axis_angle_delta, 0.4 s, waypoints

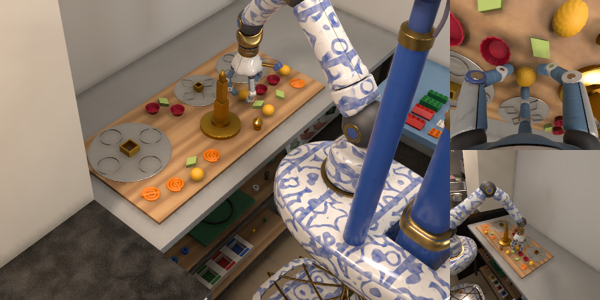R 528 -98 37, 0 1 -100, -8 100 1, 45, tips 0 -30 147, 26 15 146, -26 15 146. Base. Camera -419 944 1188, 50 -51 -71, -69 -72 4

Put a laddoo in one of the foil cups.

position: 0.0 0.0 0.0; rotation: -0.01 -0.02 1.00 0.5; gripper: 2.4; thumb: 0.0 1.3 0.0; index: -1.0 -0.6 0.0; middle: 1.0 -0.6 0.0
base: 0.0 0.0 0.0
